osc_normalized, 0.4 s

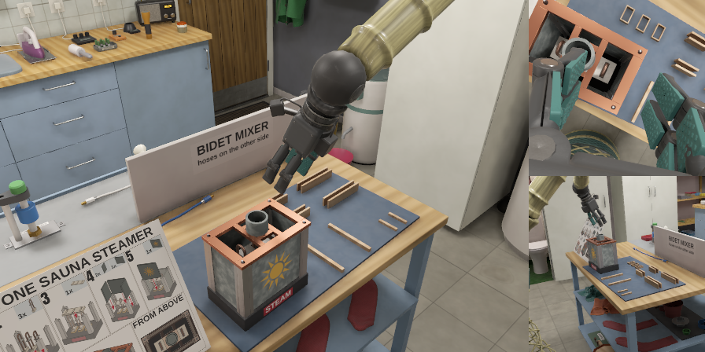R 666 71 317, 41 3 -91, 6 -100 -1, 67. Camera 221 668 788, 54 -64 -54, -77 -64 -2

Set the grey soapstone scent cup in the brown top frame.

[-0.115, -0.195, 0.075, 0.000, 0.000, 0.000, -0.19]
